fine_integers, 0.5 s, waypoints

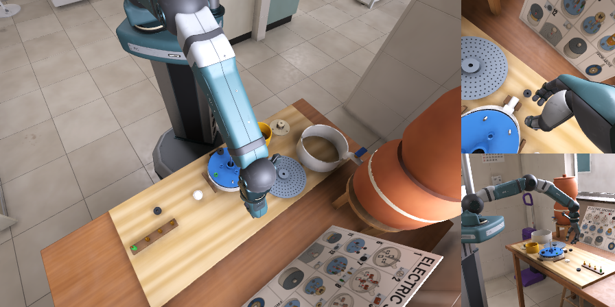R 490 424 103, -44 -41 -80, 59 54 -60, 34, tips 15 22 125, 24 71 125, 7 71 125. Base. Camera 732 419 748, -51 -10 -86, -23 97 2
48978,42361,10270,-11088,-25285,8435,3381,1521,2233,12456,2398,7118,12534,674,7110,12497,0,0,0

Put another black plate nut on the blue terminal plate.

49439,42783,9578,-10986,-25350,8460,3383,1509,2182,12379,2404,7191,12544,676,7096,12491,1,2,1
